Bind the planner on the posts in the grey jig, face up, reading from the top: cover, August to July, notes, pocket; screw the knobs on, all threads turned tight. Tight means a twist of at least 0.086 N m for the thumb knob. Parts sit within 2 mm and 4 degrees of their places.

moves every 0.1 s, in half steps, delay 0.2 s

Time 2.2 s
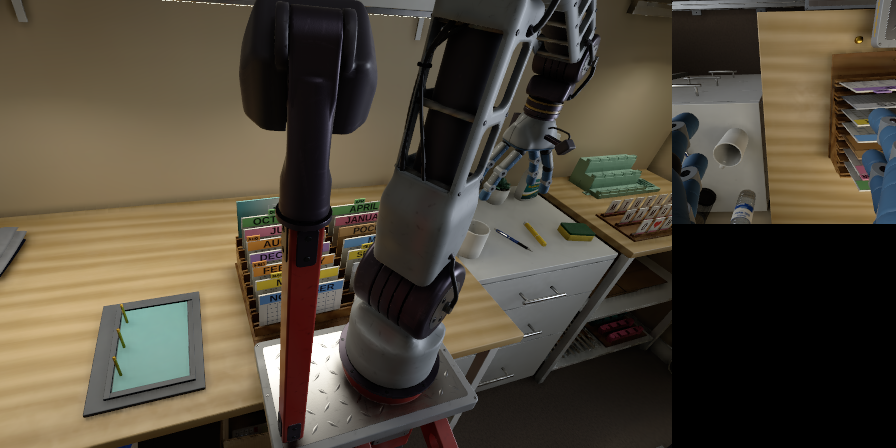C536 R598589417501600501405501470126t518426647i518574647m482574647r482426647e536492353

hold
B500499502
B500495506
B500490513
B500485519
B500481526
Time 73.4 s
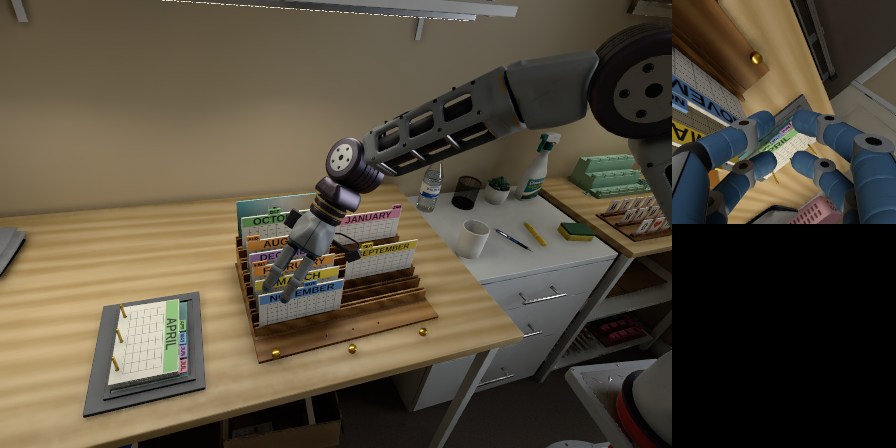C536 R488623375459587472490465407013t519486646i518514646m482513646r482486646e587521357

R554492559551462479500
R552498557549464481500
R548502553545466481500
R535510542535472484500
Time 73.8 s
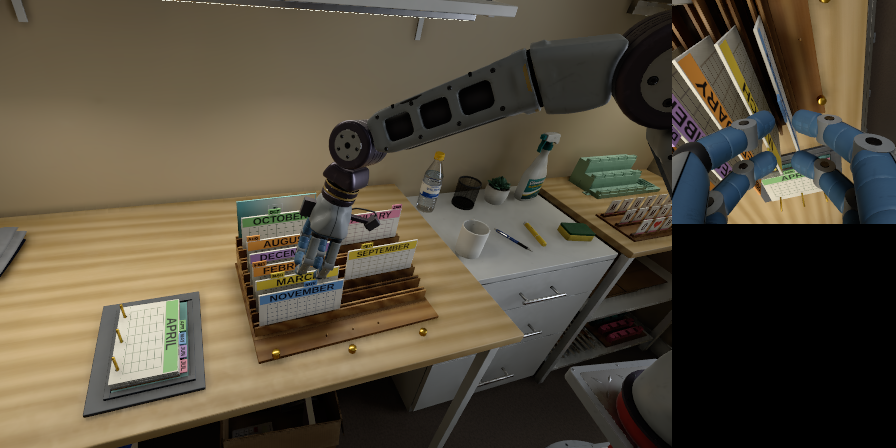C536 R501621388477597497515500401013t519486646i518514646m482513646r482486646e591517354

R522512527523480488500
R511508513514490495500
hold
hold
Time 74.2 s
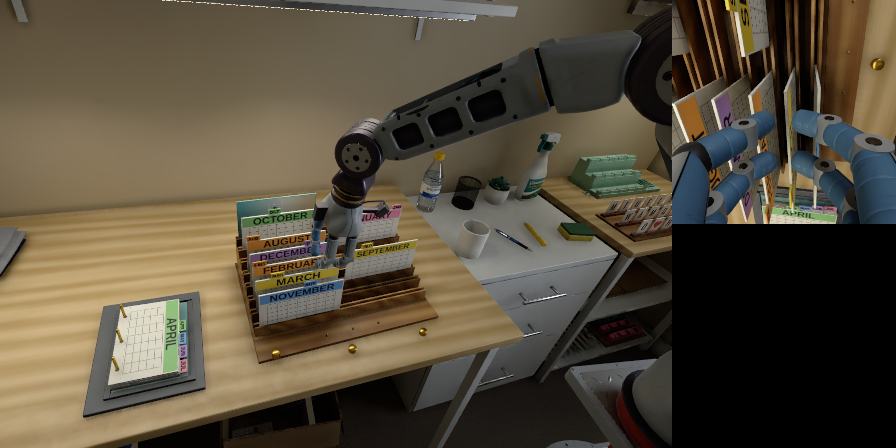C536 R507623395484598512530516406013t519486646i518514646m482513646r482486646e591516353

hold
R500516498
R500530496498500500500
R500532496
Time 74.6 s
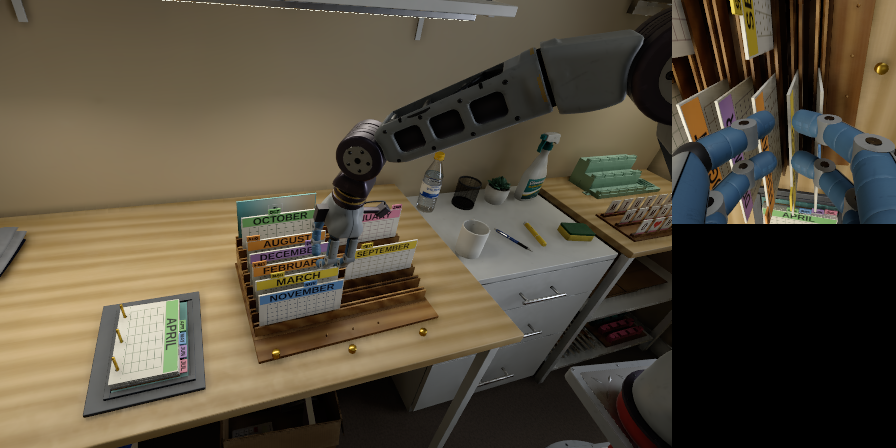C536 R507626395484598512531517406013t519486646i518514646m482513646r482486646e591516353

R500524498
R500522500
R500520500t500501500i500499500m500499500r500501500
R500512500t500504500i500496500m500496500r500504500
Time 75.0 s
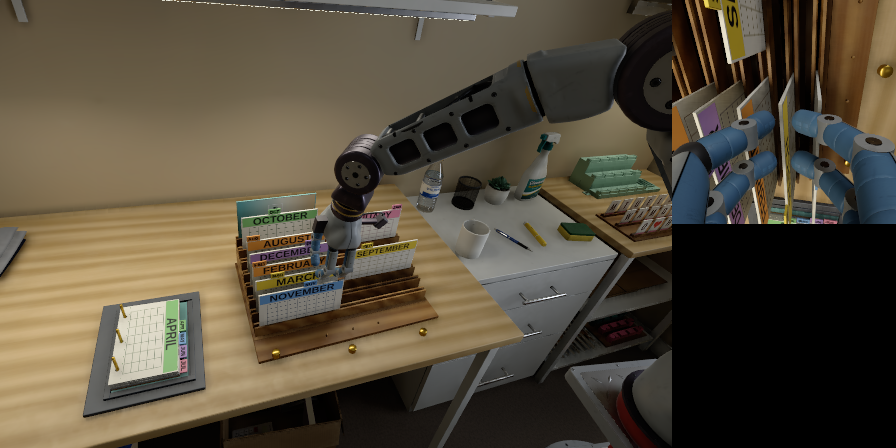C536 R507631395484598512531516406013t519486646i518514646m482513646r482486646e589518354

hold
Rt500504500i500496500m500496500r500505500
Rt500504500i500496500m500496500r500505500
Rt500504500i500496500m500496500r500505500
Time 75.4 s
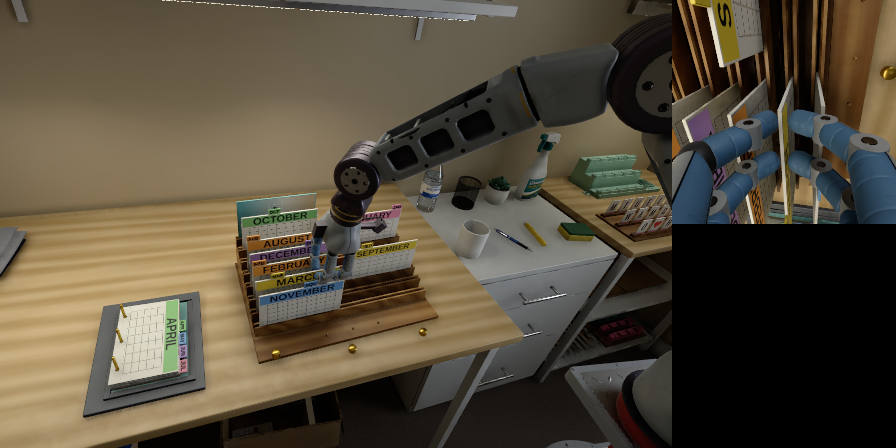C536 R507632395484598512531516406004t519490646i518510646m482509646r482490646e588519354

Rt500502500i500496500m500501500r500505500
Ri500499499m500498499r500502499
Rt500512494i500483491m500481491r500518491
Rt500523486i500468479m500466479r500532478
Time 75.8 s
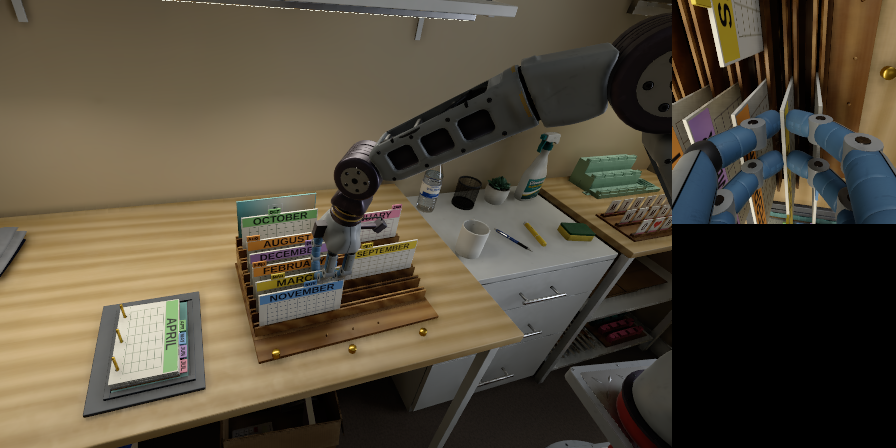C536 R507632395484598512530516406001t519492647i518509647m482509647r482493647e588519354

R500498500t500529480i500460469m500458468r500540468
R500484500i500461471
R500468500m500460469r500539469
R498452500m500461470r500539470
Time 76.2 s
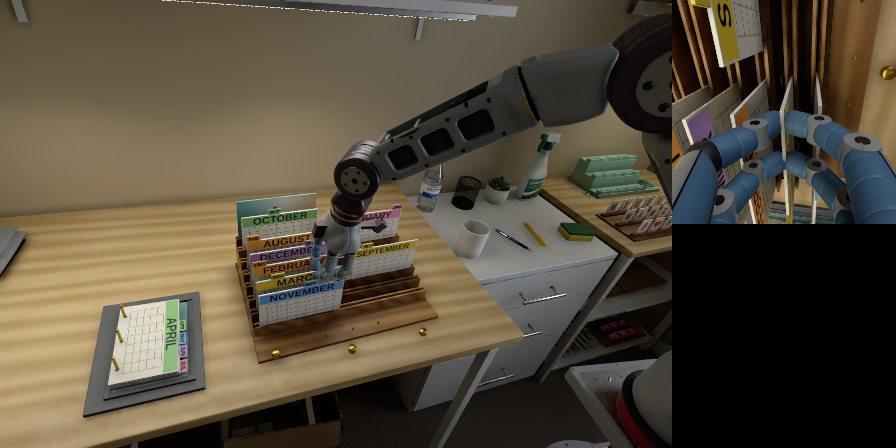C536 R507631395484598512531516406000t519494645i518506645m482507645r482494646e589518354

R494446500498504500500
R474448496491514509500
R449458491481524517500
R427470489474532524500
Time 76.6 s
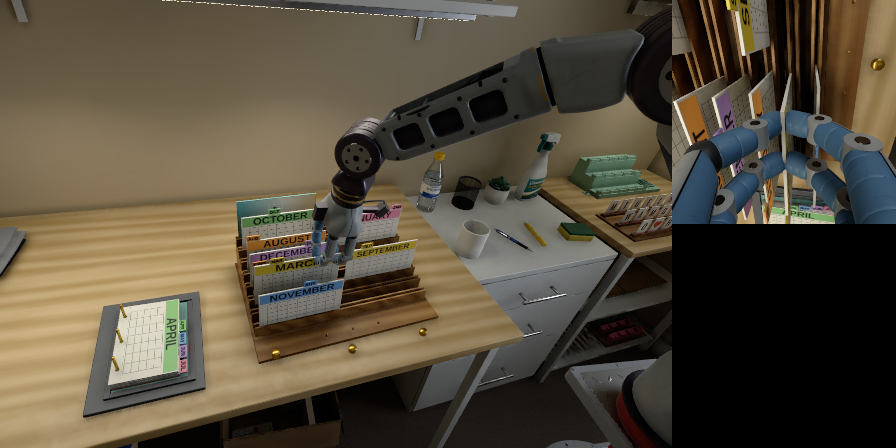C536 R504620394482598509526514404000t519494645i518506645m482506645r482494646e592515353

R415480486468540526500
R411490484466544528500
R411498482464544530500
R416506472462542531500
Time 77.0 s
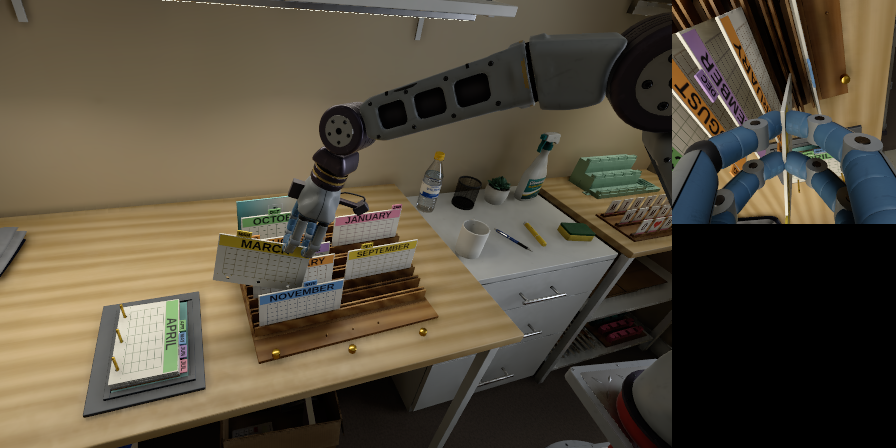C536 R486615391465594495497494400000t519494645i518506645m482506645r482494646e587520356

R421514461460540529500
R426520449456538529500
R432522440454538529500
R436522436456536527500
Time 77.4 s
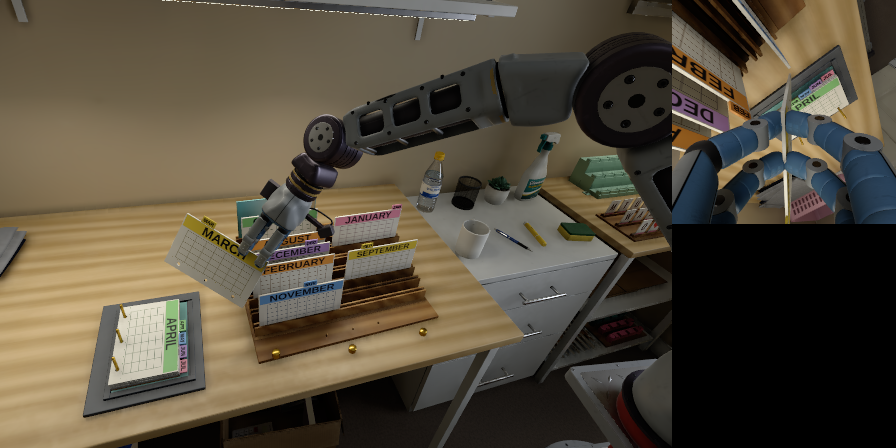C536 R468617382443580482473462412000t519494645i518506645m482506645r482494646e581526357

R440526436456534525500
R444528438455532523500
R448532443457532521500
R453540451457530521500
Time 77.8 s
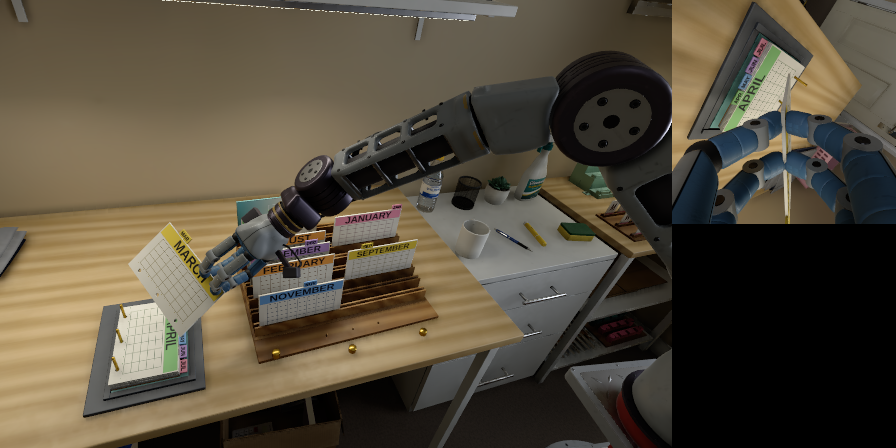C536 R453622366423559475463427442000t519494645i518506645m482506645r482494646e575531355

R457550459457530521500
R460558471457530523500
R467560480459528523500
R477552491469522518500
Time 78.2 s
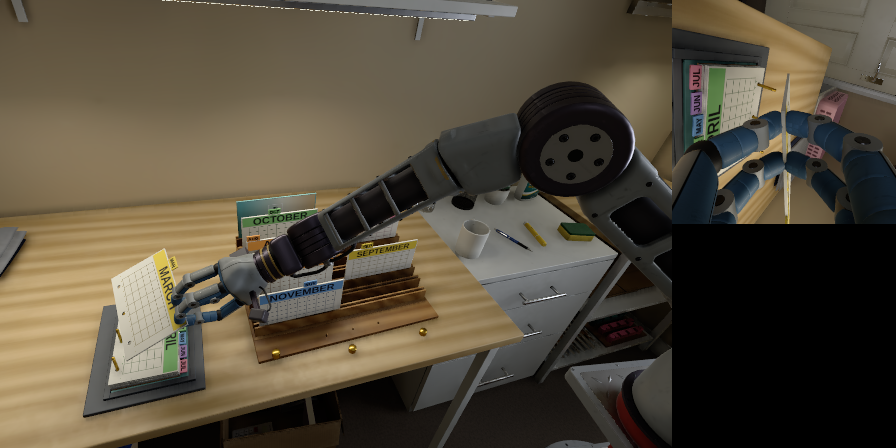C536 R444630359412541477466410473000t519495645i518507645m482506645r482494646e566542352

R488536497481516513500
R496518498491508509500
R500508498
hold
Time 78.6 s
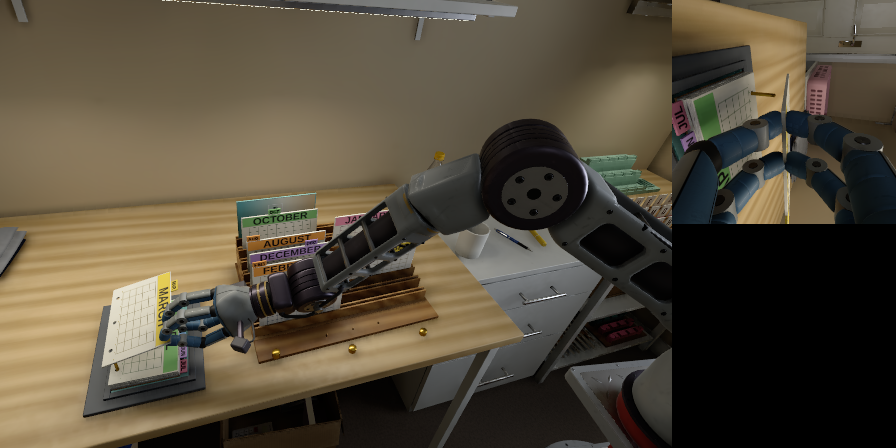C536 R440638358406528482473404492000t519495645i518507645m482506645r482494646e561551351

hold
hold
R500506498502502500500
R500512498
R500516498
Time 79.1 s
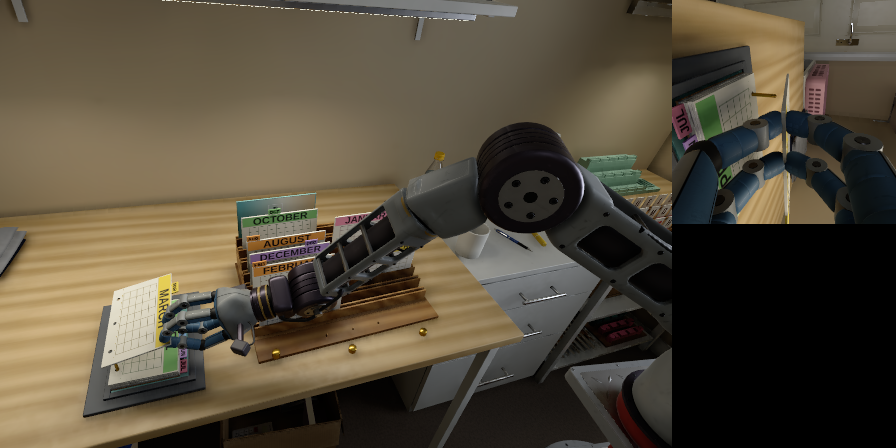C536 R440638358406528483473404492000t519495645i518507645m482506645r482494646e561551351

R500514500
R500514500
R500514500
R500514500
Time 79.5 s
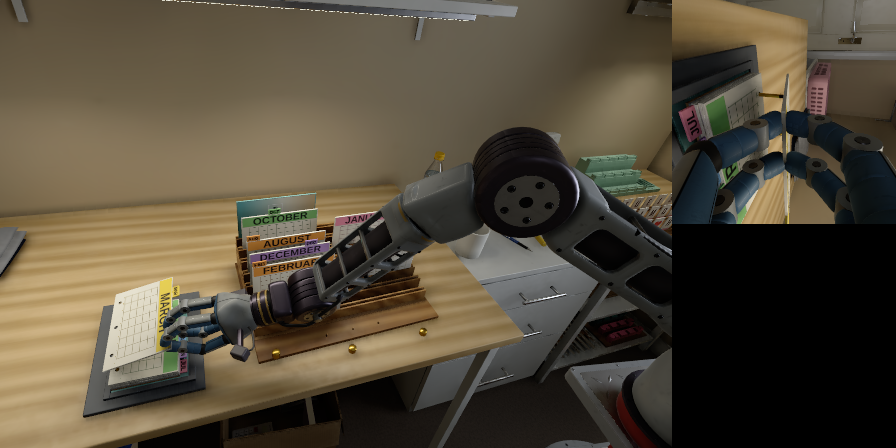C536 R440642358405528483473404492000t519495645i518507645m482506645r482494646e559553351

R500514500
R500516500
R500516500t500527482i500462472r500540469
hold
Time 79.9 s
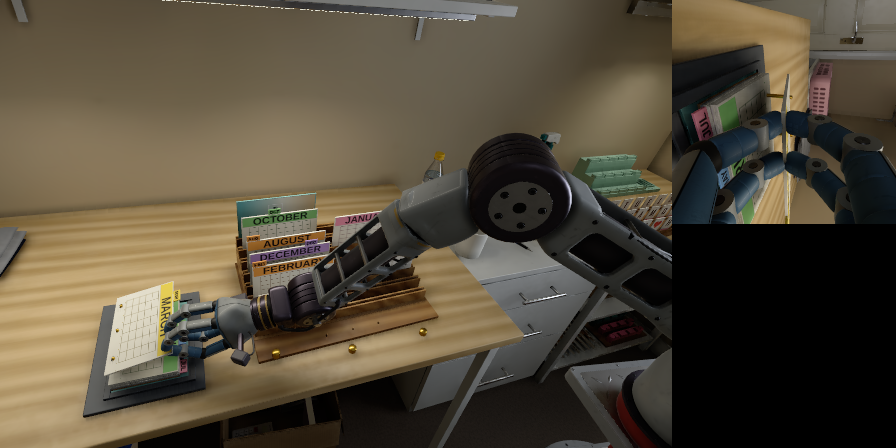C536 R440645358405528483473404492000t519495645i518507645m482506645r482494646e558556351

R500502500
hold
hold
hold
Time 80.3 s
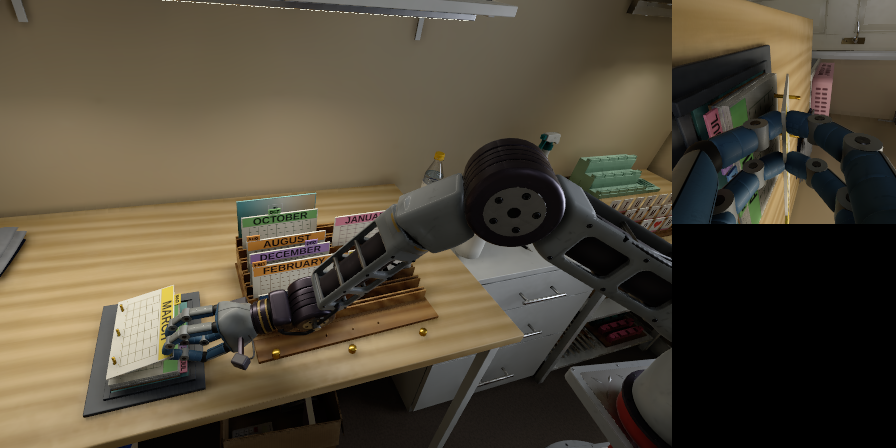C536 R440646358405528483473404492000t519495645i518507645m482506645r482494646e558556351

hold
R500506500
R498510500t500521488i500469481m500468480r500532479
R498508500t500507496i500489495m500488494r500512494
Rt500499500i500500501m500500501r500501500
Ri500501500m500501500r500499500
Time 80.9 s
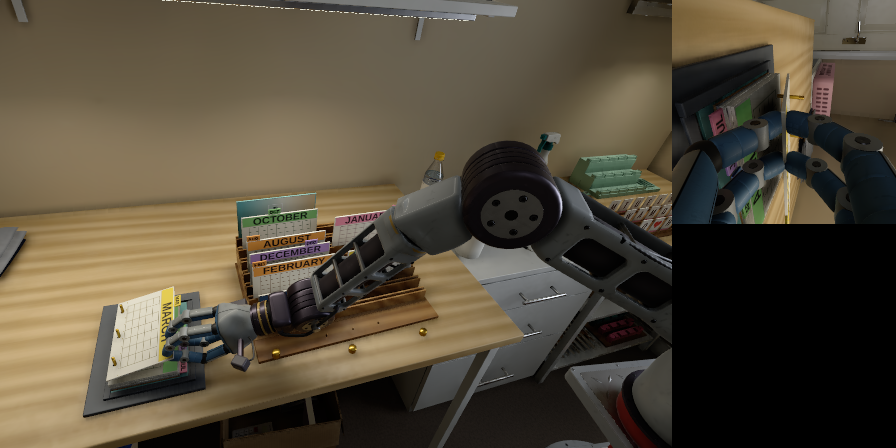C536 R440648358405528483473404492000t519493645i518507645m482507646r482493646e558557352

hold
Rt500500499i500500499m500500499r500500499
Rt500498499i500502499m500502499r500499499
Rt500496499i500503499m500504499r500498499
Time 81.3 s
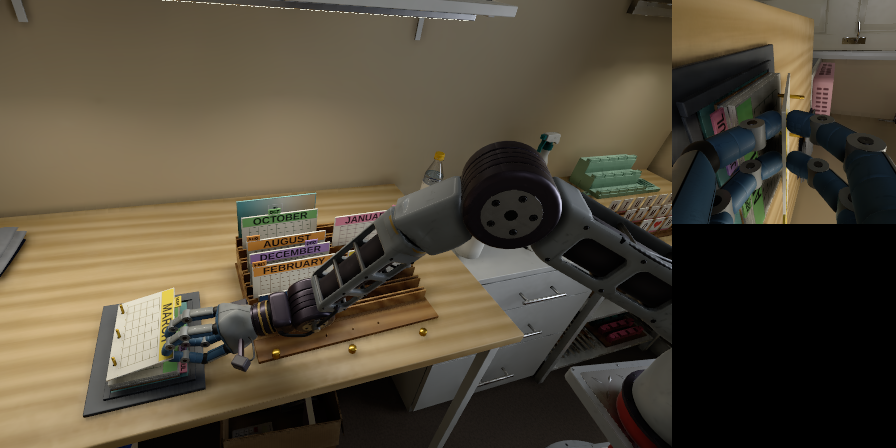C536 R440648358405528483473404492001t519492645i518509646m482508646r482491646e558557352

Rt500497500i500503500r500498500
Rt500499500i500501500m500502500
R504500500
R522498503i500499500m500500501
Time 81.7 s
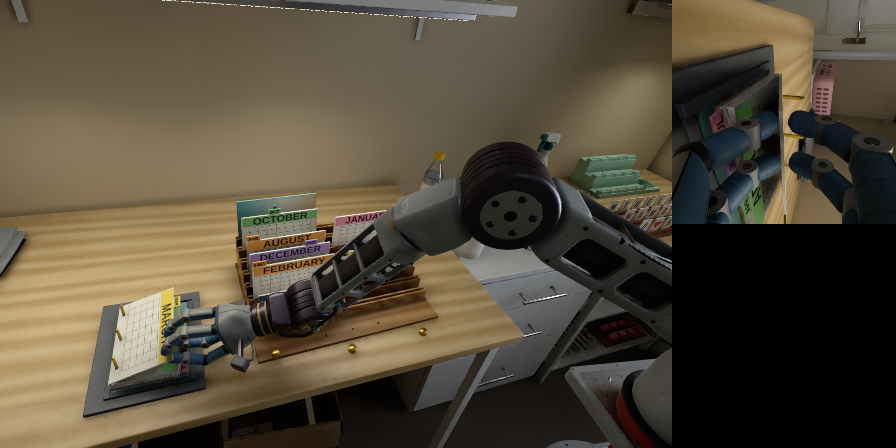C536 R440648357405528483473404492007t519489645i518512645m482512645r482489646e558558351

R541492507
R549474507504496496500
R550454501511490491500t500500501i500501501r500498500
R548432495525476482500t500498501i500502501m500501500
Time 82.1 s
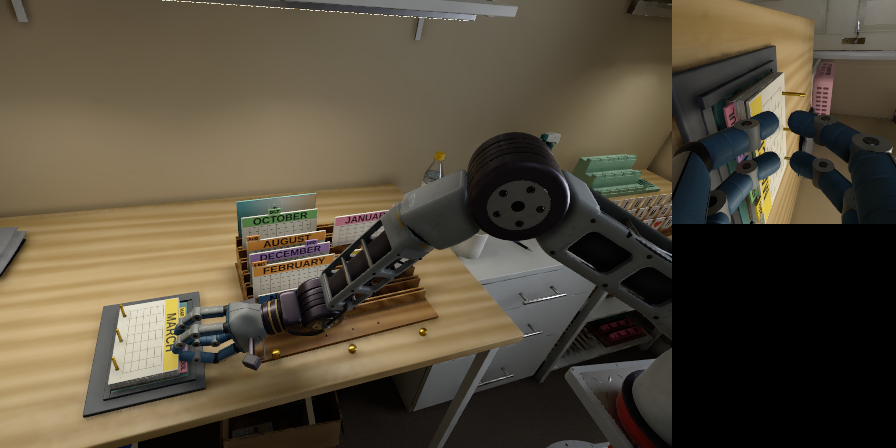C536 R449644358406530482471405489006t519489645i518511645m482512646r482489646e561552353

R546424495536464476500t500498501i500502501
R545428507542462475500t500498501i500502501m500502501r500498501
R543442519543464477500
R544454529543464477500
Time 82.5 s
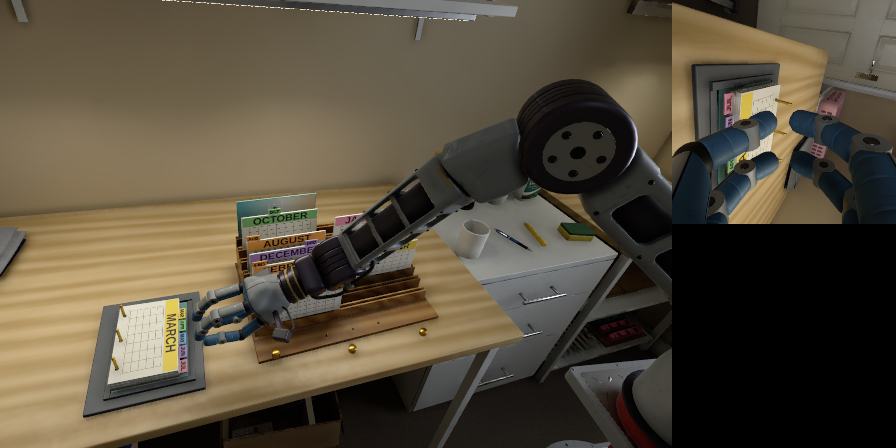C536 R458631358416548473464415461010t519487646i518513646m482513646r482487646e573534353

R547464539543464477500
R551472551545462477500
R556478556548460475500
R560482564550462475500
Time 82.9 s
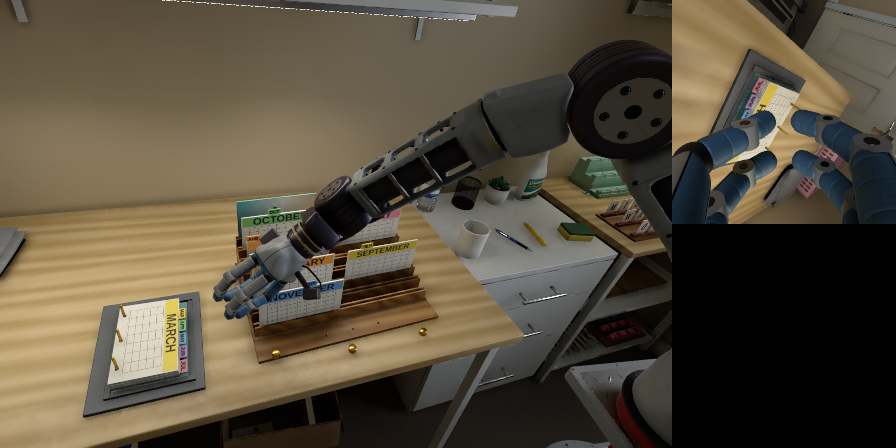C536 R469623365433569471468439428011t519487646i518513646m482514647r482486647e581525354

R563486566550462475500
R565488566550462475500
R563488566550462475500
R562488564552462472500
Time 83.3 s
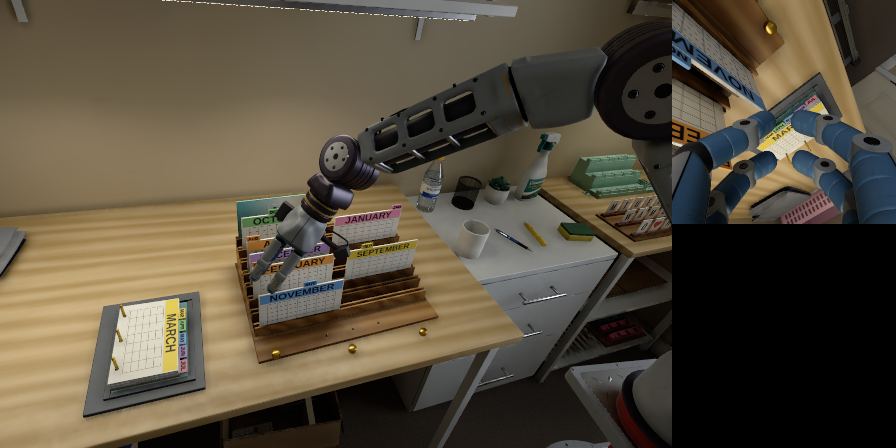C536 R485620381457589487487480403011t519487646i518513646m482514647r482486647e587520355

R560494564552462472500
R558498562550462475500
R556502558546466475500
R543504545535472480500
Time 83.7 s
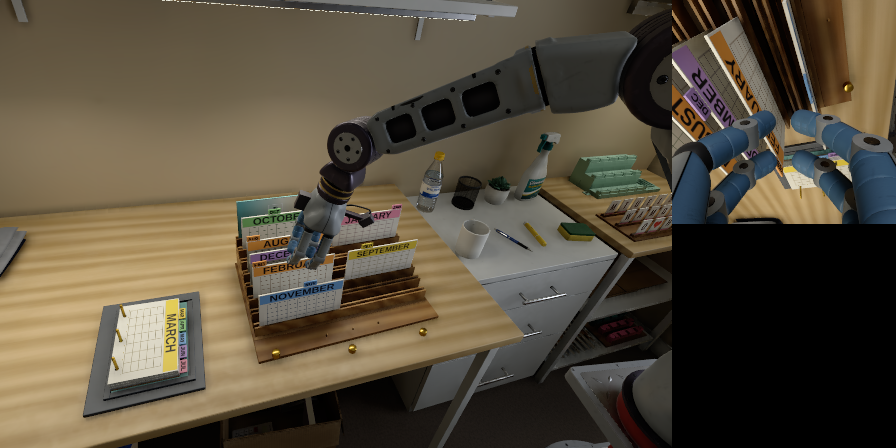C536 R497620394472596509511513401011t519487646i518513646m482514647r482486647e591516353

R528510530525480486500
R513510517514490493500
hold
hold
